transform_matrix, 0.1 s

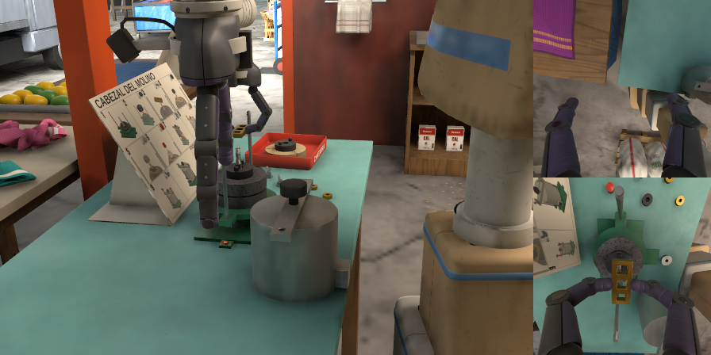R 420 -265 190, -1 0 -100, -98 19 1, 21, tips 0 -20 129, 0 18 130. L 392 339 328, 0 0 -100, 0 -100 0, 126, tips 0 75 146, 0 -74 147. Base. Camera 327 846 522, 4 -93 -36, -100 -3 -3
right matrix: -0.188 -0.982 -0.007 0.420 -0.982 0.188 -0.001 -0.265 0.002 0.007 -1.000 0.190; gripper: 0.021; thumb: 0.000 -0.020 0.129; index: 0.000 0.018 0.130
left matrix: 1.000 0.001 -0.001 0.392 0.001 -1.000 -0.001 0.339 -0.001 0.001 -1.000 0.328; gripper: 0.126; thumb: 0.000 0.075 0.146; index: 0.000 -0.074 0.147
base: 0.000 0.000 0.000

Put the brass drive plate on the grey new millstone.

right matrix: -0.187 -0.982 -0.002 0.425 -0.982 0.187 -0.002 -0.263 0.002 0.002 -1.000 0.174; gripper: 0.006; thumb: 0.000 -0.013 0.126; index: 0.000 0.007 0.125
left matrix: 1.000 0.001 -0.002 0.392 0.001 -1.000 -0.001 0.339 -0.002 0.001 -1.000 0.328
